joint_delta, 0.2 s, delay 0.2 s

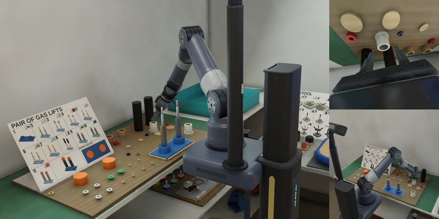R joints 32 58 76 47 32 95, 608 -241 916, 51 14 -85, -28 96 0, 57. Torso joints 586. Base. Camera -616 1249 1589, 58 -75 -31, -80 -60 -6

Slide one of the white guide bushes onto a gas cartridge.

R486553460518483491500 B500500500
